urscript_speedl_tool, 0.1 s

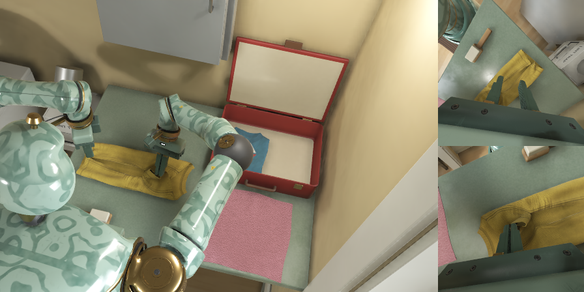R -94 1065 651, -17 89 -43, -93 0 36, 3. L -286 952 648, 0 100 0, -27 0 96, 33. Base. Camera 1114, 7 81 58, 100 -8 0

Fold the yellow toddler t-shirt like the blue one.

speedl(in_tool([-0.032, -0.005, 0.005, -0.06, 0.08, 0.01]), a=5) # right
rq_move(251) # right
speedl(in_tool([0.000, 0.000, 0.000, 0.00, 0.00, 0.00]), a=5) # left
rq_move(179) # left
set_base([0.000, 0.000, 0.00])
